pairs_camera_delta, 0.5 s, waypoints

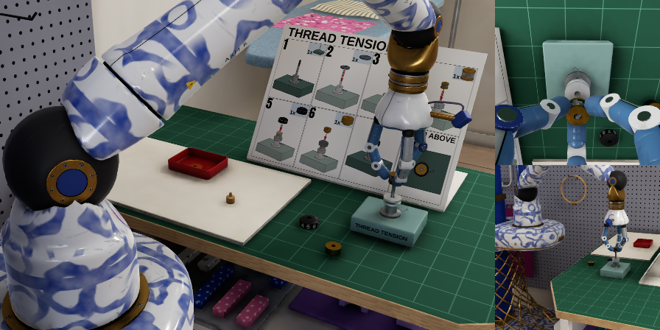R 248 14 1035, -2 91 42, -85 20 -48, 16, tips 0 -16 146, 14 8 146, -14 7 146. Base. Camera 551, 2 -91 -42

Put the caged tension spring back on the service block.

position x=+0 y=+2 z=+1 grip=-15 thumb thumb_x=+0 thumb_y=+4 thumb_z=-1 index index_x=-5 index_y=-4 index_z=-3 middle middle_x=+5 middle_y=-2 middle_z=-3 | base forward=+0 left=+0 turn_left=+0.0
